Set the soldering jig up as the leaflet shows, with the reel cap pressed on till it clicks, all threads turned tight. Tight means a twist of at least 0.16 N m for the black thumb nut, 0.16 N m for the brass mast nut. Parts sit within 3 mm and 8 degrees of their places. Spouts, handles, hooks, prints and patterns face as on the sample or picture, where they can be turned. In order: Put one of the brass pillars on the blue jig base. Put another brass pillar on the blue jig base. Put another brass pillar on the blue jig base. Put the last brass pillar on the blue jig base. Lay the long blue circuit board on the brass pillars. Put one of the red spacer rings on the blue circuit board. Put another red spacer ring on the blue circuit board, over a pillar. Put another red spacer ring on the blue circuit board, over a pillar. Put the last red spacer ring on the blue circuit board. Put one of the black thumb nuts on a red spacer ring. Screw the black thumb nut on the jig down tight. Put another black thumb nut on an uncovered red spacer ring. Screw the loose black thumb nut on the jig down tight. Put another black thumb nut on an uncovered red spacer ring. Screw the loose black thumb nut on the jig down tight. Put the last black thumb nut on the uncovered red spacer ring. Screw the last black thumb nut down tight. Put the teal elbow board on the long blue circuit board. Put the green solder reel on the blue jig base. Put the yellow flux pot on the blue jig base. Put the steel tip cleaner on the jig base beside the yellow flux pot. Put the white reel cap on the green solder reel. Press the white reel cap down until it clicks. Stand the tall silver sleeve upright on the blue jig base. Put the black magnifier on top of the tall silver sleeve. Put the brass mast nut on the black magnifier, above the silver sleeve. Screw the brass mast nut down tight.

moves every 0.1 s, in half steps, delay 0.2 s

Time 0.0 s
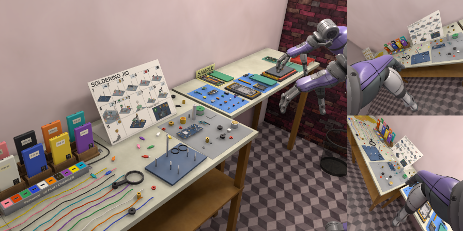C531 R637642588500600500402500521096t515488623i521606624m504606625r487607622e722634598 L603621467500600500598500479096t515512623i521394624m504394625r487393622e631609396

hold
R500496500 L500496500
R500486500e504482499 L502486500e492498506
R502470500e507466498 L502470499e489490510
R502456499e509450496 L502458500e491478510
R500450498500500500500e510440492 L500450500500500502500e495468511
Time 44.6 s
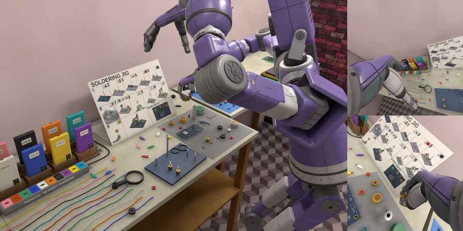C531 R521691609500600501404499529008t516535624i524557625m506557625r490542557e612616622 L499582489500600500598500482096t515512623i521394624m504394625r487393622e530578423

R522492384500484500500
R517496387498484500500e464508497
R513498384498484500500e448516494
R507498386500486500500
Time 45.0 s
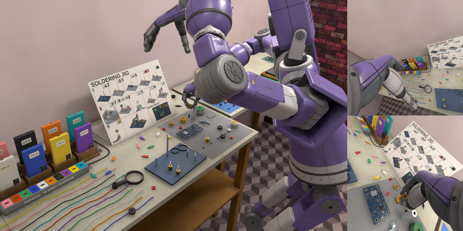C531 R527689585500600501402500519008t516535624i524557625m506557625r490542557e611617622 L499582489500600500598500482096t515512623i521394624m504394625r487393622e530578423

R506504382499486498500
R499506383499486498500
R494512386498486500500
R489514384500484500500e400542453
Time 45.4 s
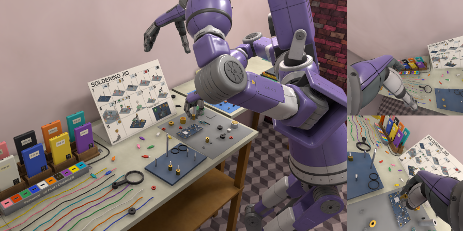C531 R528689562500600501400500509008t516535624i524557625m506557625r490542557e598622620 L499582489500600500598500482096t515512623i521394624m504394625r487393622e530578423

R484516387500486500500e399540441
R477520392500486500500e405540434
R473526399500486500500e418540431
R475528422500490500500e442532443
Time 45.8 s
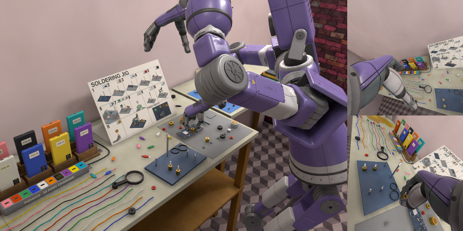C531 R525692538500600501400500498008t516535624i524557625m506557625r490542557e578631611 L499582489500600500598500482096t515512623i521394624m504394625r487393622e530578423

R482528448498494500500e465524459
R492524475498496500500
hold
R498500500
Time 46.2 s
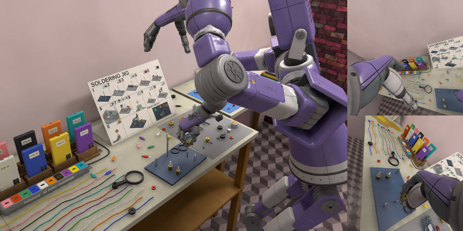C531 R521698524501600500400501492008t516535624i524557625m506557625r490542557e565639598 L498583488500600500598500482096t515512623i521394624m504394625r487393622e530578423

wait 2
R500500500
R500502500
R500506502501500502500
R500508502
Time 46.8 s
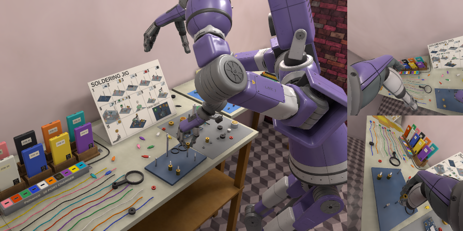C531 R520698523501600500400501491008t516535624i524557625m506557625r490542557e565639598 L498582489500600500598500482096t515512623i521394624m504394625r487393622e530578423

R500510502
R500512500
R500512500
R500512500
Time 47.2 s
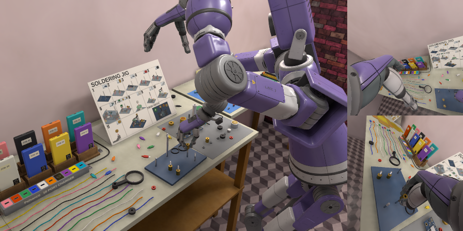C531 R520700524500600501400500491008t516535624i524557625m506557625r490542557e565640598 L499582489500600500598500482096t515512623i521394624m504394625r487393622e530578423

R500512500
R500512500
R500512500
R500512500
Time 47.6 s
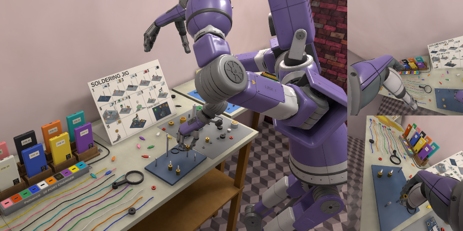C531 R520702524500600501400500491008t516534624i524557625m506557625r490542557e566641598 L499582489500600500598500482096t515512623i521394624m504394625r487393622e530578423

R500512500
R500512500
R500512502
R500510502
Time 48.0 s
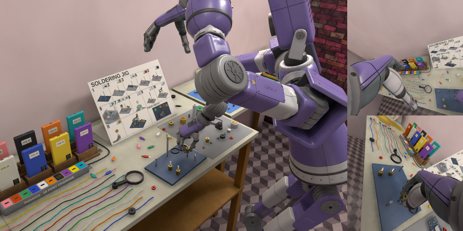C531 R520705524500600501400500491008t516534624i524557625m506557625r490542557e566642598 L499582489500600500598500482096t515512623i521394624m504394625r487393622e530578423

R500510500
R498512500
R498512500
R500512502
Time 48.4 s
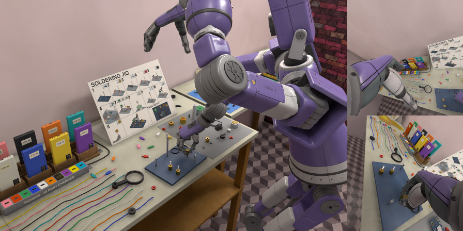C531 R521707524500600501400500491008t516534624i524557625m506557625r490542557e567644597 L499582489500600500598500482096t515512623i521394624m504394625r487393622e530578423

R500512502
R500512500
R498510500e499500498
R498510500e498498500
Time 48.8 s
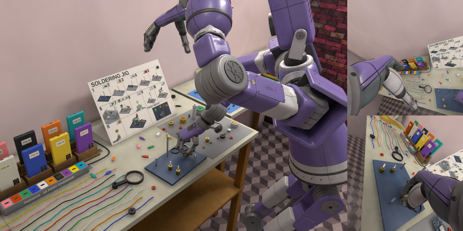C531 R521710524500600501400500491008t516534624i524557625m506557625r490542557e567645597 L499582489500600500598500482096t515512623i521394624m504394625r487393622e530578423

R500506500
hold
hold
Rt499506499i500498500m500498499r500501499
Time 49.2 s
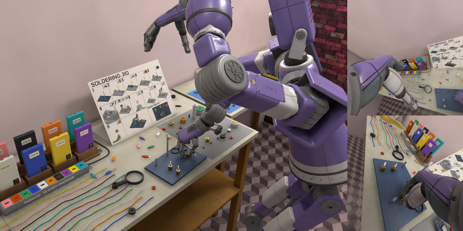C531 R520711524500600501400500491008t516534624i524557625m506556625r490542557e567645596 L499582489500600500598500482096t515512623i521394624m504394625r487393622e530578423

Rt500502500i500499500m500499500r500500499
Rt500499500i500501500m500501500r500499500
Rt500498500i500502500m500501500r500499501
Rt500498500i500502500m500502500r500500501
Rt500498500i500503500m500503500
Rt500494500i500507500m500508500r500500502
Ri500508500m500509500r500499505
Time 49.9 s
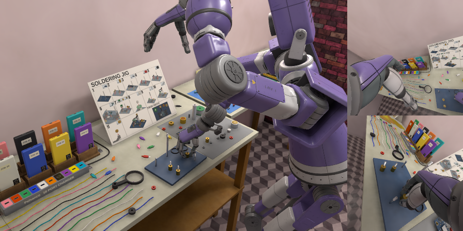C531 R520711524500600501400500491013t515532624i524559625m506559625r490542557e567645596 L498582489500600500598500482096t515512623i521394624m504394625r487393622e530578423

Rr500498506
Rr500499506
Rr500499504
Rr500500503
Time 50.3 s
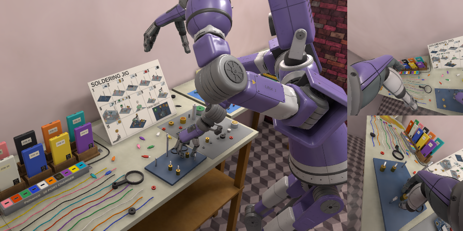C531 R520711524500600501400500491026t515526624i524567625m506567625r490541562e567645596 L499582489500600500598500482096t515512623i521394624m504394625r487393622e530578423

hold
hold
R500494500t500499500i500501500m500501500
R500478500
R501458504500498500500
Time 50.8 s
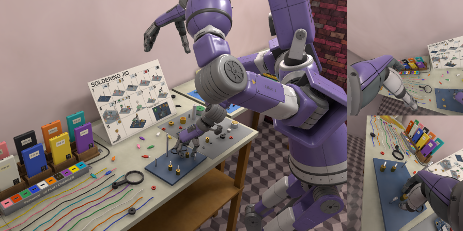C531 R520711524500600501400500491027t515526624i524567625m506568625r490541566e567645596 L499582489500600500598500482096t515512623i521394624m504394625r487393622e530578423

R505438514500490500500
R512432528500480500500e518444545
R523454549500472500500
R534480566498464500500
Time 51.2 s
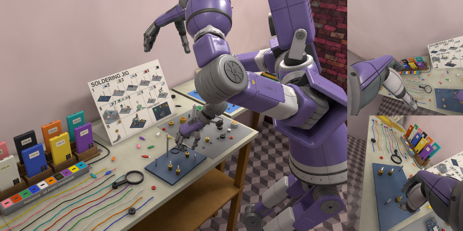C531 R521702525499600501401499487028t515525624i524568625m506569625r490541566e567641599 L498582488500600500598500482096t515512623i521394624m504394625r487393622e530578423

R542500572499462498500
R545508570500462498500
R545514568500462500500
R546516566500460500500
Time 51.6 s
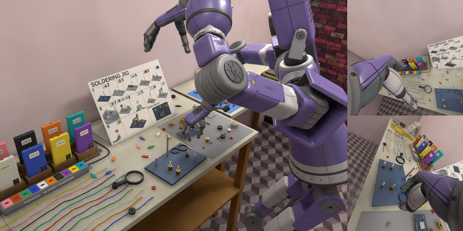C531 R528698538500600500407500463028t515525624i524568625m506569625r490541566e580630612 L499582489500600500598500482096t515512623i521394624m504394625r487393622e530578423

R550520565500460498500
R548520559500464500500
R539522544500472500500
R528520529500480500500
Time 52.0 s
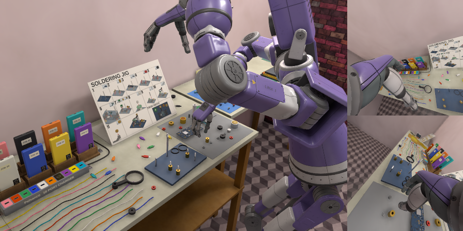C531 R538701552500600500421500439028t515525624i524568625m506569625r490541566e597622620 L499582489500600500598500482096t515512623i521394624m504394625r487393622e530578423

R513514513e505488503
R505506505500496500500
hold
hold
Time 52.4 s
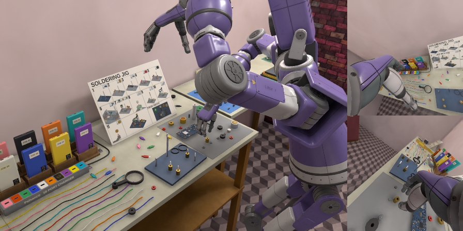C531 R543705557499600500429499430028t515525624i524568625m506569625r490541566e604619621 L499582489500600500598500482096t515512623i521394624m504394625r487393622e530578423

R503512495500500498500
R506524491
R506532491
R503530495t500503500i500497500m500498500
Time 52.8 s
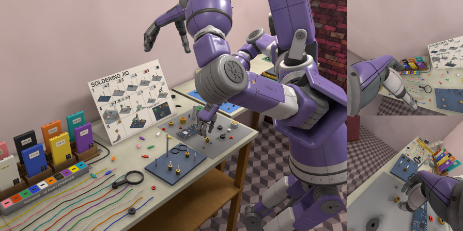C531 R544707556500600500429500430028t515525624i524568625m506569625r490541566e602620621 L499582489500600500598500482096t515512623i521394624m504394625r487393622e530578423

R502526499t500505500i500495500m500495500
R502522499t500505500
R502514500t500505500i500495500m500495500
R500506500t500504500i500495500m500495500
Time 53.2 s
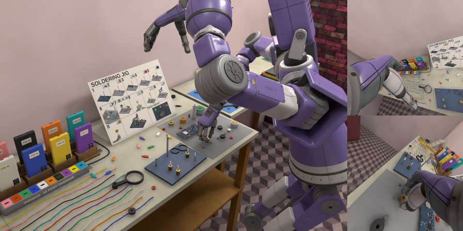C531 R544712556500600500429500430022t515528624i524565625m506566625r490541566e601622621 L499582489500600500598500482096t515512623i521394624m504394625r487393622e530578423

Rt500504500i500495500m500495500
Rt500504500i500495500m500495500
Rt500505500i500495500m500495500
Rt499500500i500499500m500497500
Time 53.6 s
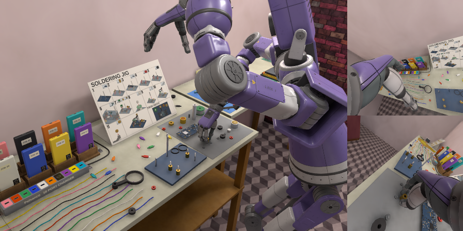C531 R545713556500600500429500430012t515533625i524560625m506560625r490541566e600623620 L499582489500600500598500482096t515512623i521394624m504394625r487393622e530578423

Rt500505498i499498499m500499499
Rt501510497i499497498m500497498r500500497
R500498500t501511497
R499482498i499495498m499496498r500500497
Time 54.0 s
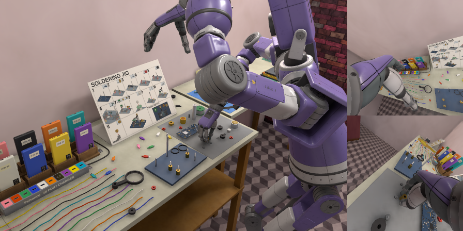C531 R545713556500600500429500430010t515534624i524558625m507559625r490541565e600623620 L499582489500600500598500482096t515512623i521394624m504394625r487393622e530578423

R496466491500498500500i499495499m499495498r500500497
R485458468500492500500
R474458438500486500500r500500497
R464460419500484498500
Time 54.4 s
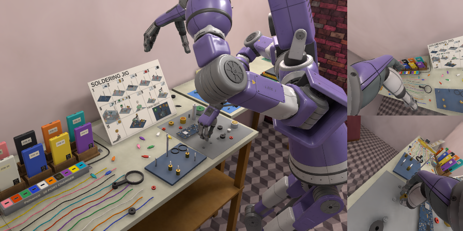C531 R543708553500600500430500428007t515535624i524558626m506558625r490541561e600621620 L499582489500600500598500482096t515512623i521394624m504394625r487393622e530578423

R462464411500484498500r500501497e408502472
R460468408500482500500e402500462
R462470409500482502500e407500457
R462472411500482502500r500501498e411500450
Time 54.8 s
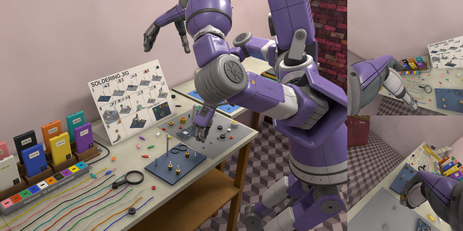C531 R537701538501600501438501421007t515535624i524558626m506558625r490541558e587622617 L498583489500600500598500482096t515512623i521394624m504394625r487393622e530578423

R465480415500484500500e416498447
R475496441500488500500
R486508466
R495510486498498500500
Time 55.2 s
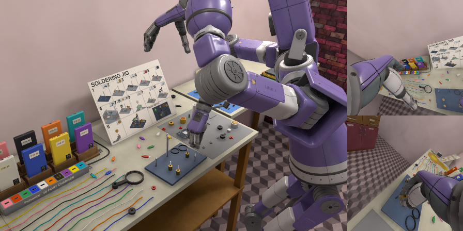C531 R529696519500600501449501414007t515535624i524558626m506558625r490542556e566622605 L498583488500600500598500482096t515512623i521394624m504394625r487393622e530578423

hold
hold
hold
R500502502498500501500
R500506502495500503500
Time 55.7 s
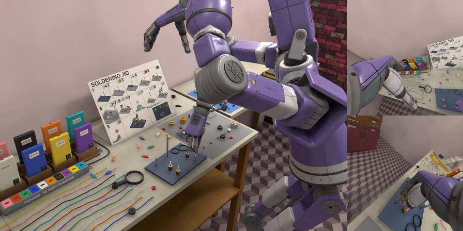C531 R528698517501600500450501414007t515535624i524558626m506558625r490542556e564623604 L499582489500600500598500482096t515512623i521394624m504394625r487393622e530578423

R501510502493500504500
R502512500
R500512500498500501500t502508498i498495498m500497499r500501500
R498512500
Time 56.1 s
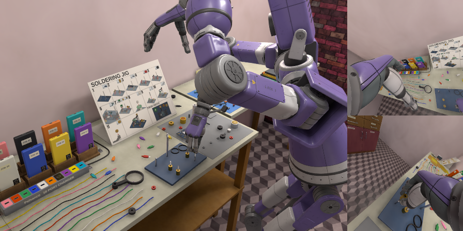C531 R528699517499600497450496414007t515535624i524558626m506558625r490542556e566624605 L499582489500600500598500482096t515512623i521394624m504394625r487393622e530578423

R500512500
R502514500
R500498500
R500494502
